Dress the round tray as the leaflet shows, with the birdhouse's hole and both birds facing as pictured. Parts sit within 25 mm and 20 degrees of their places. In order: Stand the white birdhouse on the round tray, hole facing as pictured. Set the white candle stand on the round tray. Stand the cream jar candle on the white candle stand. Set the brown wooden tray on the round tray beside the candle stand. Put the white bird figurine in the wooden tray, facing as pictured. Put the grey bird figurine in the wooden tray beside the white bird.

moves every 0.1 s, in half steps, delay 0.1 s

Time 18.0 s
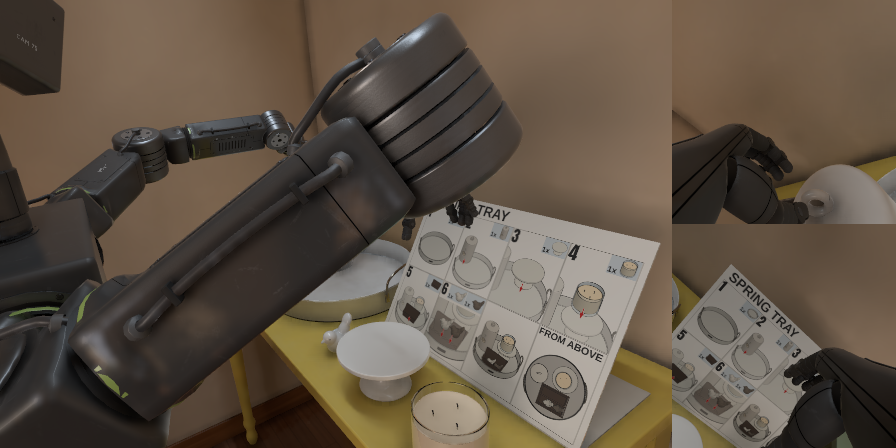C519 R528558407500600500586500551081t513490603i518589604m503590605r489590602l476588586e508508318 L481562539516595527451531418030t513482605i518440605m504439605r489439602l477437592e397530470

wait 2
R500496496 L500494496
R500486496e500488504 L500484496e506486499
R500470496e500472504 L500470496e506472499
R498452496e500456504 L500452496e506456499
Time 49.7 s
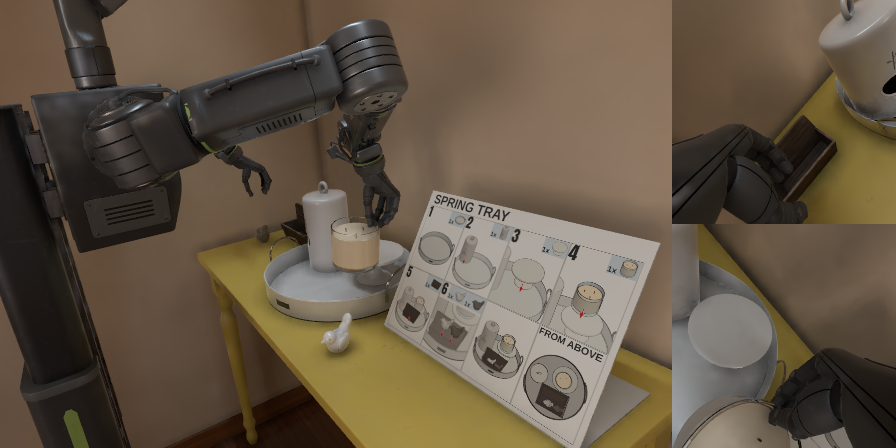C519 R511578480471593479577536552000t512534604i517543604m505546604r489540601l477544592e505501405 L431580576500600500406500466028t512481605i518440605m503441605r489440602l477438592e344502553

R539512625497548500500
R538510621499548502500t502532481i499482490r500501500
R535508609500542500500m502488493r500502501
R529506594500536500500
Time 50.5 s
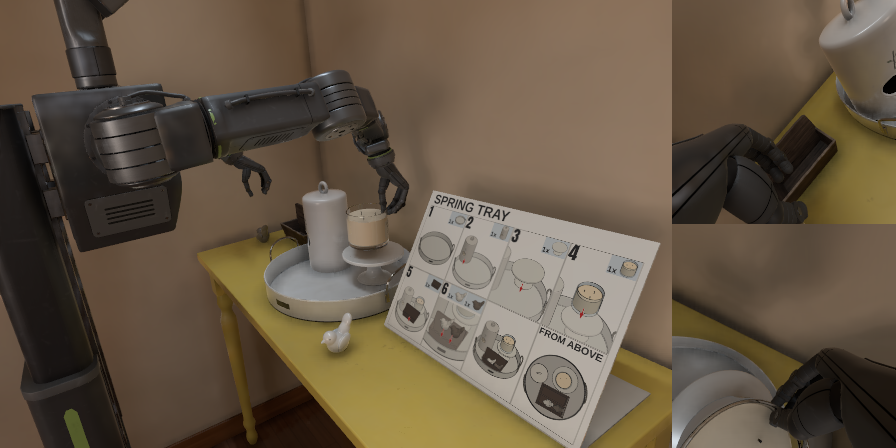C519 R521583511465593490592536517000t511534604i517544604m502545604r490540601l477544592e493514439 L431580576500600500406500466028t512481605i518440605m503441605r489440602l477438592e344502552

hold
R498494496
hold
hold
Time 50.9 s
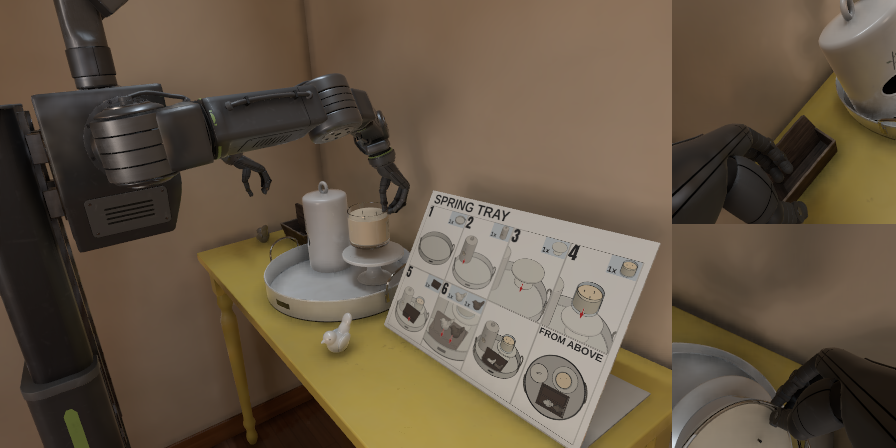C519 R521583512465593491592536516000t511534604i517544604m502545604r490540601l477544592e492514440 L431580576500600500406500466028t512481605i518440605m503441605r489440602l477438592e344502552

R498492496500500503500
R498494496
R497496497497500503500
R494502498492500504500e485524519 Le503506503
R494514498
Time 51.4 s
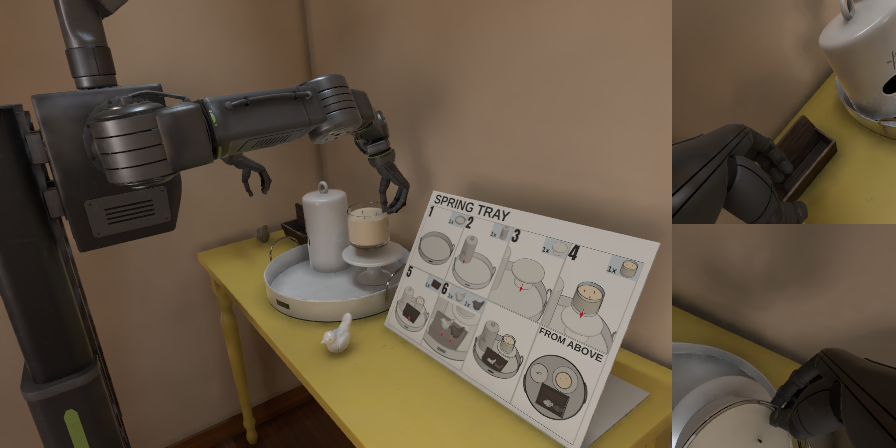C519 R521583512465593490592537516000t511534604i517544604m502545604r490540601l477544592e491515441 L431580576500600500406500466028t512481605i518440605m503441605r489440602l477438592e344502553

R495528496492500504500t504532481r500498499e479546522
R495532496e482542519
R498528496496500502500e483538514
R499514494e488524508
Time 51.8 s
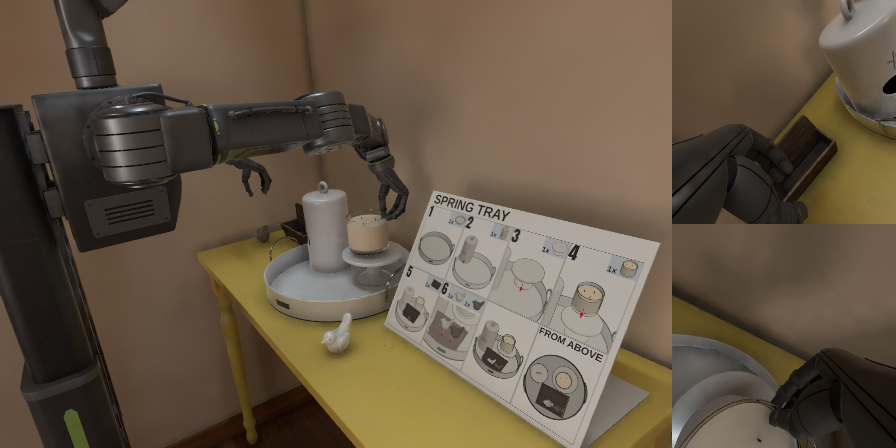C519 R521588512464592486591538515000t511534604i517544604m503545604r490539600l477544592e489522444 L431580576500600500406500466028t512481605i518440605m503441605r489440602l477438592e344502552

R497508495500500500500t502525488i499486493m501491495r500499500e493516505
Rt500509497i500495498m501497499r500501500e495506503
Rt499500500i500501500m500501500l500501500
Rt499499500i499502501m500503501r500502500l500502500
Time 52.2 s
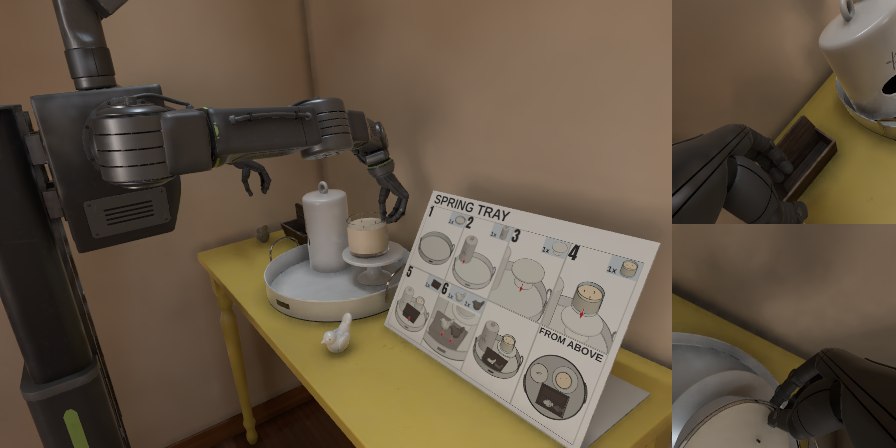C519 R521589512465593486592537515000t512533605i518543604m502544603r490539600l477544592e489523444 L431580576500600500406500466028t512481605i518440605m503441605r489440602l477438592e344502552

Rt499499499i500502500m500504500r500503500l500503500
Rt500499499i500503500m500504500r500503500l500503500
R498498496500500500500t500494499i500507500m500506500r500508501l500507500
Rt501490500i500513501m500509502r499514501l500511500
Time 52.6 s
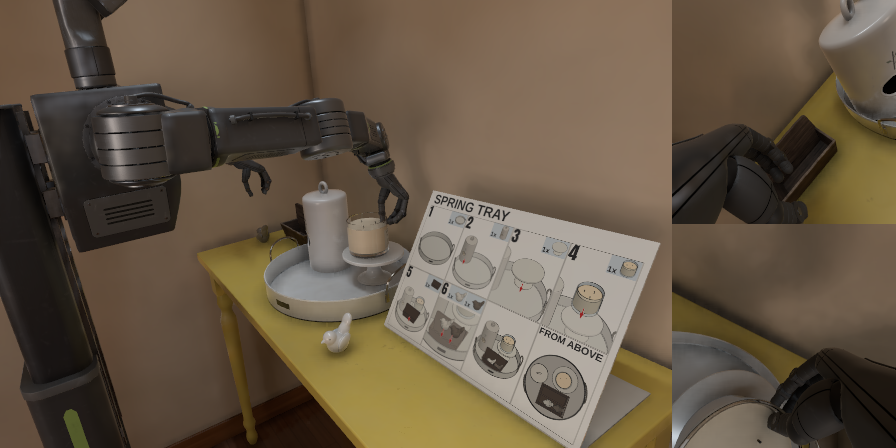C519 R521590512464592486591538514006t511530604i518548604m502549603r490543600l477548592e489523444 L431580576500600500406500466028t512481605i518440605m503441605r489440602l477438592e344502553

Ri500510501r500513501l501508500
Rt501495500i500505500m501505501r500509501l501507500
R498498496r500504501l500504500
Ri500499500
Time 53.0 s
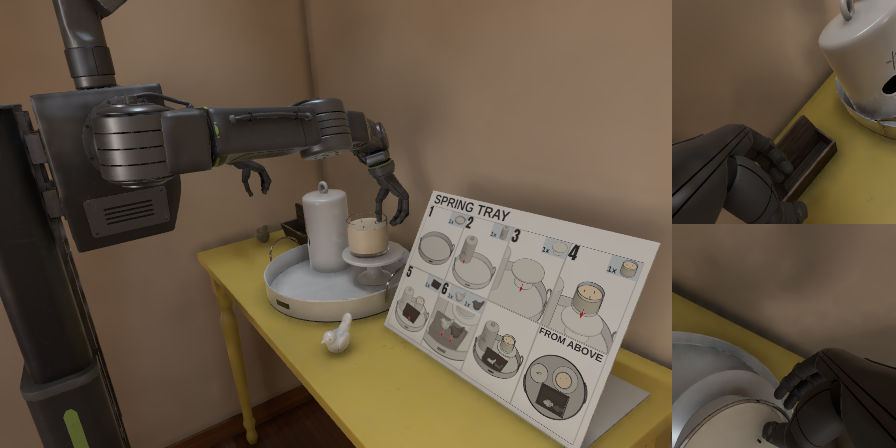C519 R521590512464592486591538514022t512522604i518557605m503556605r490556602l477557592e489523444 L431580576500600500406500466028t512481605i518440605m503441605r489440602l477438592e344502553

Rr500501500
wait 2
R499478494 L515504507501498498500
R498456490 L534510518501494498500
R495432468501496498500 L562522535503490497500
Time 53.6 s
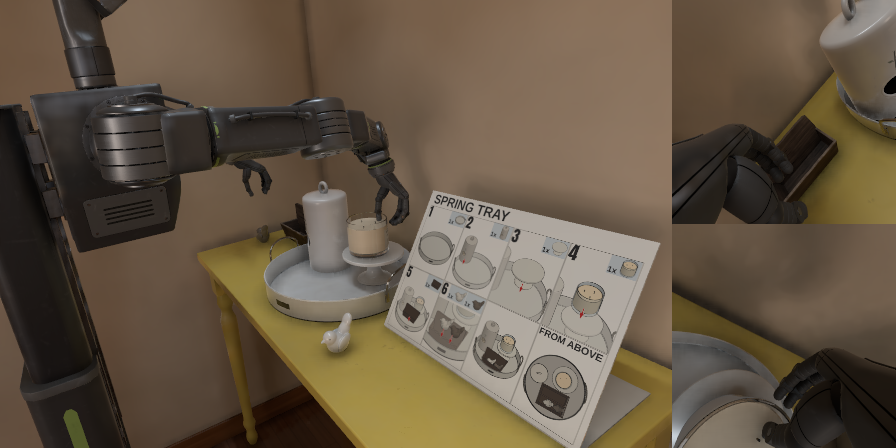C519 R521587512464592486592538514022t512522604i518556605m503557605r490557602l477559592e490521443 L433580578501600500406501465028t512481605i518440605m503441605r489440602l477438592e344506554

R490420440503490500500e556420422 L582530549504486495500
R487422406504484498500e564398390 L600536558502484494500e574710504
R482432380503482500500e553386375 L608538560504482493500
R480444364504480501500e541396368 L611538557505482494500
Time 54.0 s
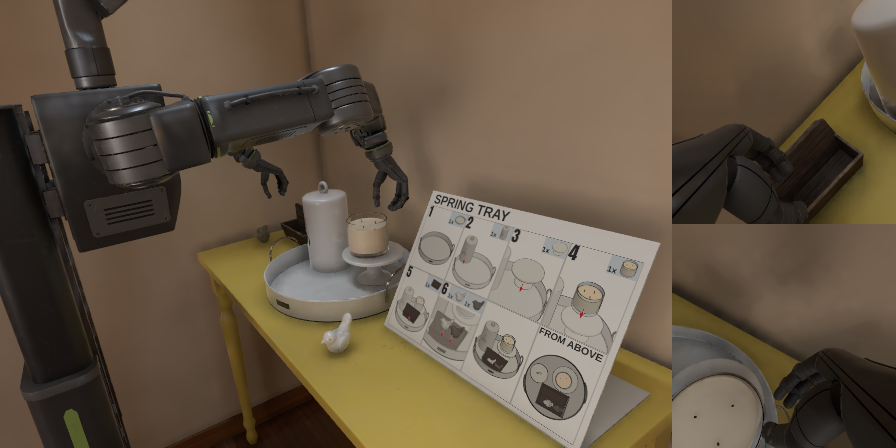C519 R519575500467593486591535522022t512522604i518556605m503557605r490557602l477559592e499506427 L447586587503600501410503457028t512481605i518440605m503441605r489440602l477438592e353537555

R479454359504480501500e531418362 L605536552505484494500
R478466357504478501500e523444358 L585528544505488497500
R477480357503478500500e518474355 L561518532505490497500
R476498356503478500500e511496354 L536510516504494498500
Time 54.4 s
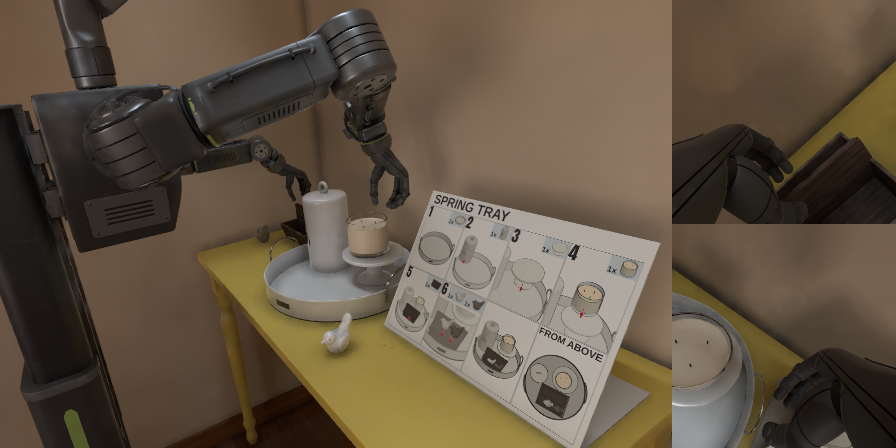C519 R516569477470594485588534534022t512522604i518556605m503557605r490557602l477559592e504494403 L463592595505600502413506451028t512481605i518440605m503441605r489440602l477438592e371550554

R476514356503478500500 L515502507
R476528359503478500500 L504498501
R478540363503478500500
R479546371503478500500e478546366
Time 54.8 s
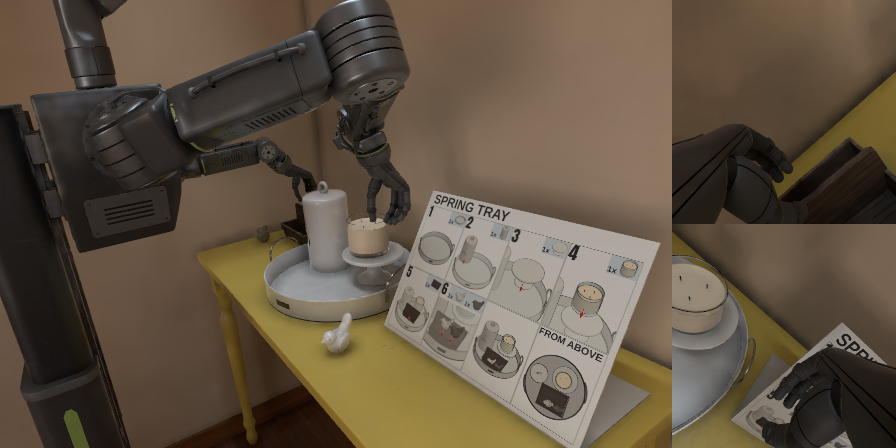C519 R513572454473595483583532545022t512522604i518556605m503557605r490557602l477559592e504497379 L465592596506600503414507449028t512481605i518440605m503441605r489440602l477438592e373551553

R481548381503480500500e472558373
R485540405503484500500
R489530429
R492516460500494500500
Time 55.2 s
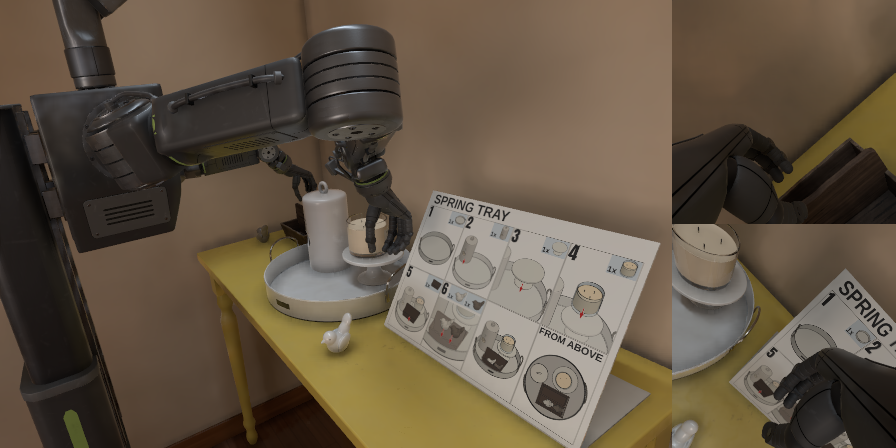C519 R510579437475595483579531554022t512522604i518556605m503557605r490557602l477559592e499505360 L465592596506600504414507449028t512481605i518440605m503441605r489440602l477438592e373551553

R495508481
hold
R498500499500500500500
hold
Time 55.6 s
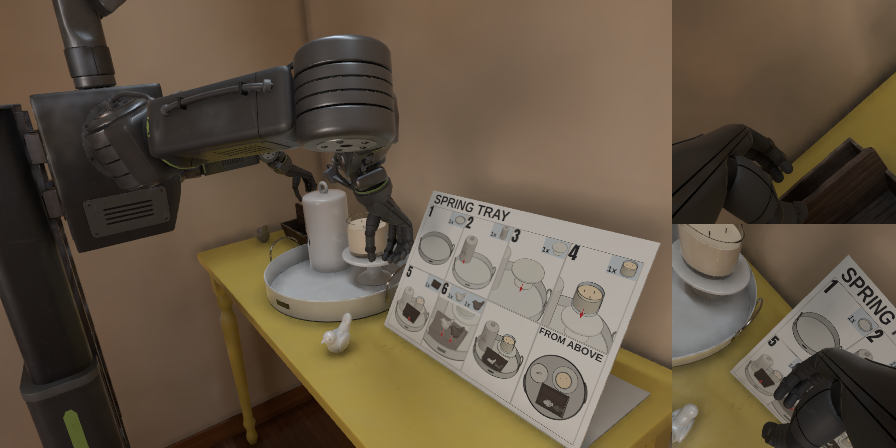C519 R510581435475595482578531555022t512522604i518556605m503557605r490557602l477559592e498506358 L465592597506600504414507449028t512481605i518440605m503441605r489440602l477438592e373551553

hold
hold
hold
L497500500
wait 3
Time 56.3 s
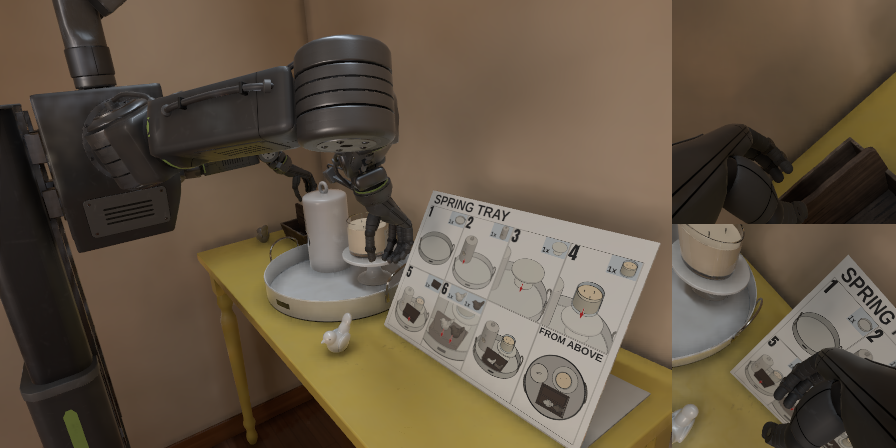C519 R510581435475595482578531554022t512522604i518556605m503557605r490557602l477559592e498506358 L465593597506600504414507449028t512481605i518440605m503441605r489440602l477438592e373551553

L498514499
L500530497
L500552497
L500562497
